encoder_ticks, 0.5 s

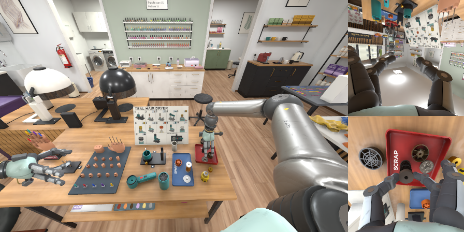R joints 98 55 -126 82 -62 9 -44, 536 -453 75, -1 -1 -100, -94 33 1, 25, tips 0 -22 143, 23 78 145, 0 21 146, -23 84 143. L joints 81 71 -92 88 -31 55 -38, 583 265 294, 17 -93 -34, 98 17 0, 44, tips 0 31 145, 23 -101 131, 0 -30 147, -23 -101 131. Torso joints 767. Base. Head -24 36. Camera 135 -35 729, 74 -32 -59, -40 -92 0
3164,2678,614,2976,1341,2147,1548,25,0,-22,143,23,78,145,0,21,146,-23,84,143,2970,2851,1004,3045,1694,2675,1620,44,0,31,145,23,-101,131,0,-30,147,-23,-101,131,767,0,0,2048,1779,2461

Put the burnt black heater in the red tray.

3163,2678,614,2976,1341,2146,1548,35,0,-29,144,23,84,142,0,27,145,-23,87,141,2970,2851,1004,3045,1694,2675,1620,44,0,31,145,23,-103,128,0,-30,147,-23,-103,129,767,0,0,2048,1781,2461
